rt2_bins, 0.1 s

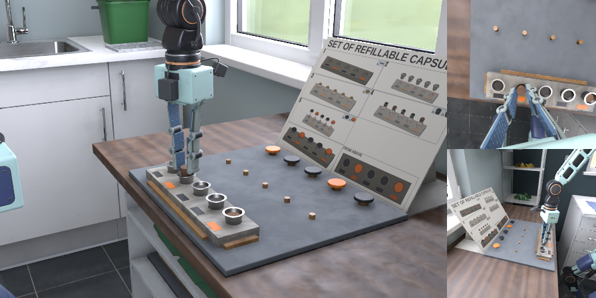R 420 -11 76, 0 0 -100, 30 -96 0, 24. Camera -34 -797 424, 53 77 -34, 82 -57 0

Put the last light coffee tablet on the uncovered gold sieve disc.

0 128 128 127 128 128 128 212
